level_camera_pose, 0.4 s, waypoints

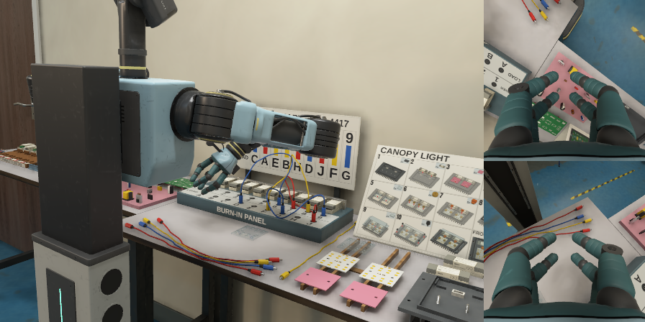R -114 359 1274, -70 69 -18, -34 -11 93, 22, tips 19 -19 131, 19 19 131, -19 18 131, -19 -18 131. L -357 270 1512, 0 98 -21, -100 0 1, 16, tips 19 16 131, 19 -16 131, -19 -16 131, -19 16 131. Base. Camera 504, 1 22 98, 100 -3 0
R471590568430569482466489593022t500500500i500500500m500500500r500500500 L411567628500598479400500501016t500500500i500500500m500500500r500500500 B500500500

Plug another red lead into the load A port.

R459590564408538511511498599022m500501501 Lm500499500
